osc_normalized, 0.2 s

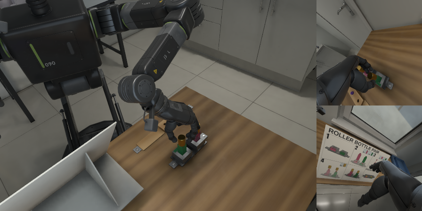R 453 -138 284, 0 0 -100, 100 0 0, 96, tips 15 -12 123, 21 106 124, 4 106 125, -13 107 122, -28 104 102. L 551 287 100, 1 -1 -100, -20 -98 1, 28, tips 15 -26 124, 23 -68 126, 7 -68 125, -10 -40 66, -22 -40 59. Base. Camera 944 115 641, -70 20 -69, 35 93 -9

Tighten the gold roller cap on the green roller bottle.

[-0.003, -0.001, 0.001, 0.000, 0.000, 0.000, -1.00, 0.000, 0.000, 0.000, 0.000, 0.000, 0.000, 0.000, 0.000, 0.000, 0.000, 0.000, 0.000, 0.000, 0.000, 0.000, 0.003, -0.004, 0.001, -0.003, -0.002, 0.210, 0.43, 0.000, 0.000, 0.000, 0.000, 0.000, 0.000, 0.000, 0.000, 0.000, 0.000, 0.000, 0.000, 0.000, 0.000, 0.000, 0.000, 0.000, 0.000]
